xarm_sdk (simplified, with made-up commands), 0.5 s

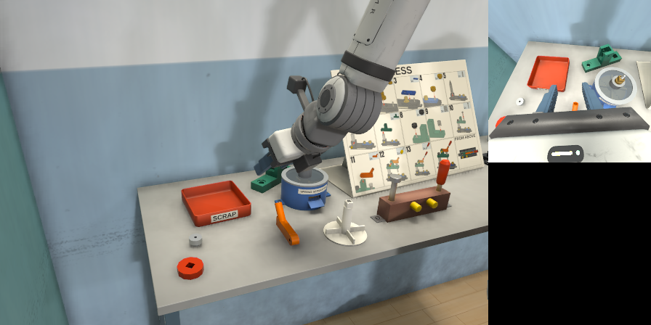R 539 129 124, 68 -27 -68, -38 -92 -1, 46. Camera 229 680 408, 51 -76 -40, -83 -56 0
arm.set_servo_cartesian([539.4, 129.1, 123.6, -179.4, -47.1, -22.8])
arm.set_gripper_position(356)

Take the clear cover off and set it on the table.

arm.set_servo_cartesian([523.4, 22.2, 139.5, -179.6, -46.6, -32.6])
